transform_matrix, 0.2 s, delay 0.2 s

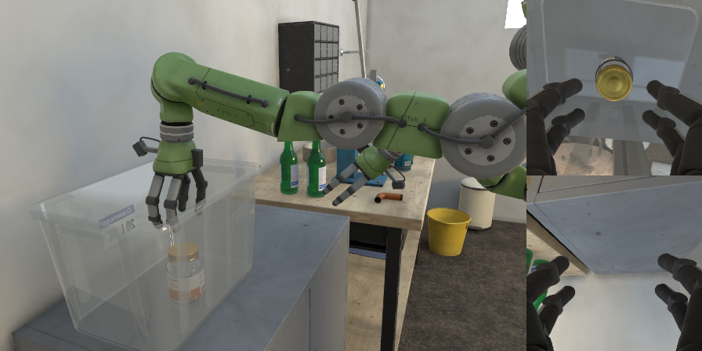R 487 -141 142, 70 -10 -71, 12 99 -2, 91, tips 19 -54 146, 18 53 147, -18 54 147, -18 -54 146. L 708 229 183, 8 1 -100, 9 -100 0, 66, tips 19 41 146, 18 -41 147, -18 -41 147, -18 41 146. Camera 254 797 469, 41 -86 -29, -91 -42 -4
right matrix: -0.703 0.124 0.701 0.487 0.076 0.992 -0.099 -0.141 -0.707 -0.017 -0.707 0.142; gripper: 0.091; thumb: 0.019 -0.054 0.146; index: 0.018 0.053 0.147; middle: -0.018 0.054 0.147; ring: -0.018 -0.054 0.146
left matrix: 0.992 0.092 0.082 0.708 0.092 -0.996 0.006 0.229 0.083 0.002 -0.997 0.183; gripper: 0.066; thumb: 0.019 0.041 0.146; index: 0.018 -0.041 0.147; middle: -0.018 -0.041 0.147; ring: -0.018 0.041 0.146

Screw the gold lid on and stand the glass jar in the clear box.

right matrix: -0.702 0.124 0.701 0.486 0.076 0.992 -0.099 -0.141 -0.708 -0.016 -0.706 0.142; gripper: 0.092; thumb: 0.019 -0.054 0.147; index: 0.018 0.054 0.147; ring: -0.018 -0.054 0.147
left matrix: 0.934 0.090 0.347 0.707 0.089 -0.996 0.018 0.229 0.347 0.014 -0.938 0.272; thumb: 0.019 0.042 0.146
